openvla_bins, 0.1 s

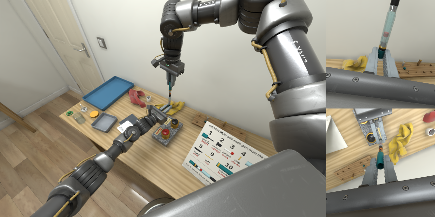R 38 -128 631, 0 66 75, -70 -53 47, 14. L 36 -13 759, 70 -53 48, 71 52 -47, 12. Base. Head -20 48. Camera 749, 0 -67 -74

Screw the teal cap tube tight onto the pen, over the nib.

128 130 131 128 128 128 0 128 128 128 128 128 128 1 128 128 128 128 128
